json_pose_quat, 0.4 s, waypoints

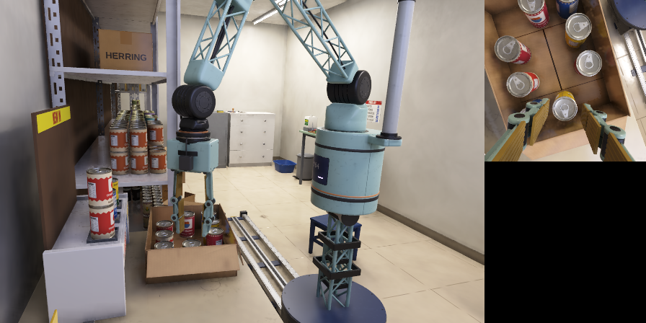R 740 366 877, 0 0 -100, -87 49 0, 61. Base. Camera 869 1215 1244, -29 -93 -21, -96 29 4
{"arm": {"position": [0.740, 0.366, 0.877], "rotation": [0.001, -0.506, 0.862, 0.001], "gripper": 0.061}, "base": [0.000, 0.000, 0.000]}

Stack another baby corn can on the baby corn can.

{"arm": {"position": [0.739, 0.366, 0.833], "rotation": [0.000, -0.506, 0.862, 0.001]}}
